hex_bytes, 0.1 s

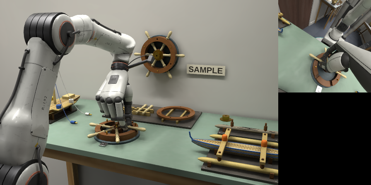R -62 391 980, 14 99 4, -38 9 -92, 0, tips 32 60 176, 31 87 178, 8 51 103, -13 47 96, -28 48 88. Base. Camera 436, -1 27 96, 100 3 0

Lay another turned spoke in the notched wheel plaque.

7FD802821800800800FFF800800800800800800800800800800800800800800800800800800
